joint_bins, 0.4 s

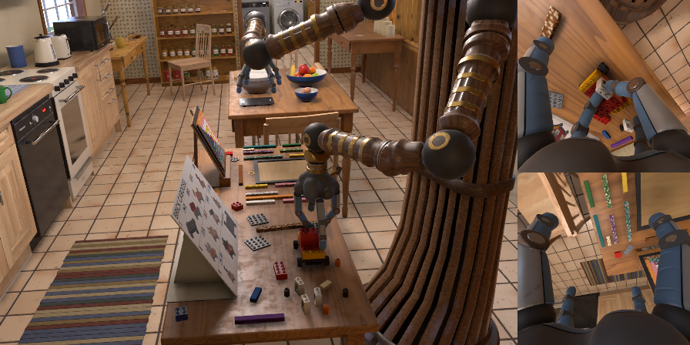R joints 29 66 79 95 -67 -102 -129, 259 -852 1074, 0 0 -100, 98 18 0, 195, tips 0 -110 179, 109 0 179, 0 109 179, -109 0 179. L joints 40 56 -113 113 50 -85 60, 478 44 851, 0 0 -100, -93 37 0, 13, tips 0 17 179, 116 0 177, 0 -16 179, -115 0 177. Torso joints 482. Base. Camera 1150 1199 1598, -36 -85 -39, -91 41 -4

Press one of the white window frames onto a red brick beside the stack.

128 128 128 128 128 128 128 255 128 128 128 128 128 128 128 128 128 128 128 128 128 128 128 128 128 128 128 24 128 131 128 128 128 128 128 126 127 128 128 128 128 128 128 128
